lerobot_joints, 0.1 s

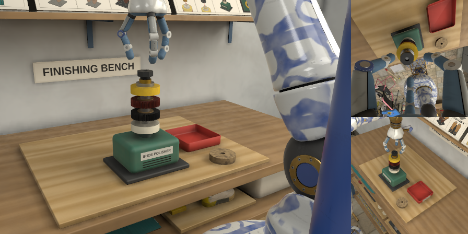R joints -8 23 -8 67 3 90 134, 549 27 299, 0 0 -100, -69 -73 0, 71, tips 0 -43 146, 38 20 147, -37 24 147. Torso joints 460. Base. Camera -166 352 393, 83 -47 -30, -49 -87 2
{"j1.pos": -8.4, "j2.pos": 23.4, "j3.pos": -8.0, "j4.pos": 66.8, "j5.pos": 3.1, "j6.pos": 90.1, "j7.pos": 134.3, "grip.pos": 50, "thumb_x.pos": 0.0, "thumb_y.pos": -43.0, "thumb_z.pos": 146.3, "index_x.pos": 38.3, "index_y.pos": 20.3, "index_z.pos": 146.8, "middle_x.pos": -36.8, "middle_y.pos": 23.7, "middle_z.pos": 146.5, "t1.pos": 459.7, "forward.pos": 0.0, "left.pos": 0.0, "turn_left.pos": 0.0}

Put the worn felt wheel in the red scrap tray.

{"j1.pos": -4.2, "j2.pos": 21.4, "j3.pos": -6.3, "j4.pos": 68.4, "j5.pos": 2.2, "j6.pos": 90.4, "j7.pos": 115.7, "grip.pos": 63, "thumb_x.pos": 0.0, "thumb_y.pos": -52.3, "thumb_z.pos": 146.8, "index_x.pos": 46.7, "index_y.pos": 26.3, "index_z.pos": 147.1, "middle_x.pos": -45.9, "middle_y.pos": 27.4, "middle_z.pos": 147.1, "t1.pos": 459.7, "forward.pos": 0.1, "left.pos": 0.0, "turn_left.pos": 0.0}
